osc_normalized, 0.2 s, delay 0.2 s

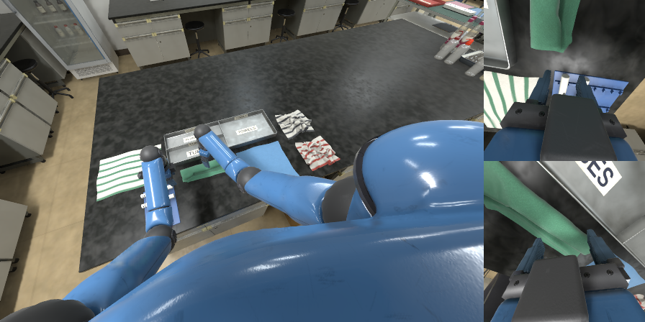R 604 -36 850, 0 0 -100, 75 -66 0, 86. L 548 181 868, 0 0 -100, -100 1 0, 52. Base. Head -21 59. Camera 93 -24 1625, 48 -19 -86, -36 -93 0

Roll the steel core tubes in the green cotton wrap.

[0.015, 0.035, -0.009, -0.001, 0.001, -0.211, -0.92, -0.053, 0.075, 0.009, 0.000, 0.000, 0.000, -0.10, 0.000, 0.000, 0.000, 0.000, 0.000]
